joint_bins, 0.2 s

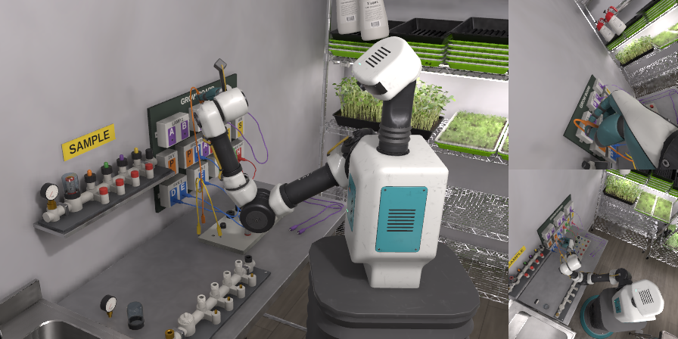R joints 49 10 113 -61 -99 100, 444 -442 540, 79 -56 -25, -57 -82 0, 0, tips 16 36 124, 16 57 125, 6 45 62, -10 43 56, -22 42 51. Torso joints 430. Base. Camera 272 1067 975, 1 -92 -40, -100 -1 0

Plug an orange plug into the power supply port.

141 122 124 121 129 119 0 128 128 128 128 128 128 128 128 128 128 128 128 128 128 128 128 128 128 128
